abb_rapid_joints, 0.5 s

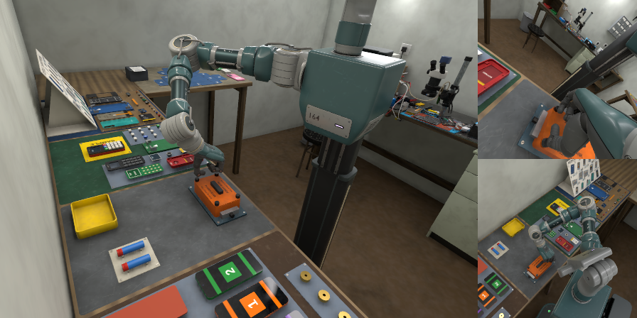R joints 90 67 -117 117 -70 85 57, 295 -246 63, -1 0 -100, -98 21 1, 12, tips 18 28 107, 18 66 108, 6 43 74, -10 40 66, -21 39 59. Torso joints 749. Base. Camera 792 326 591, -64 -57 -52, -70 71 8
MoveAbsJ [90.0,67.0,-116.6,117.5,-69.7,85.5,56.9], vmax, fine, tool0;
g_MoveTo 11.9;
Set_thumb [17.8,27.9,106.5];
Set_index [17.7,66.4,108.2];
Set_middle [6.4,43.1,74.1];
Set_ring [-9.6,40.2,65.8];
Set_little [-21.4,38.8,59.2];
Set_torso [749.2];
Set_base [0.0,0.0,0.0];

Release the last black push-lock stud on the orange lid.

MoveAbsJ [89.0,68.1,-120.1,121.8,-72.7,81.2,59.1], vmax, fine, tool0;
g_MoveTo 4.1;
Set_thumb [17.8,32.9,106.5];
Set_index [18.2,60.3,108.2];
Set_middle [6.5,43.2,73.6];
Set_ring [-9.7,40.2,65.6];
Set_little [-21.0,38.9,58.7];
Set_base [0.0,-0.1,0.0];
